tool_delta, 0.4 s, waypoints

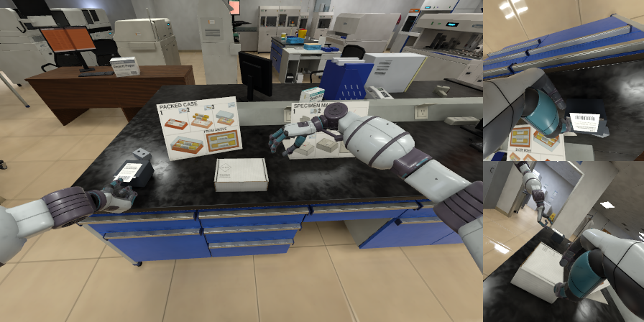R 171 460 579, -43 90 0, -90 -43 -2, 40, tips 21 28 153, 30 88 155, 6 88 155. L -476 527 434, -26 18 95, -40 -91 6, 12, tips 22 -35 153, 23 -81 154, 8 -54 93. Base. Camera 624, 0 67 74, 100 0 0

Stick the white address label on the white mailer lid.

R500500500500500500501t501500500i500500500m500499500 L536509503498467541500t500500500i500500500m500500500 B500500500
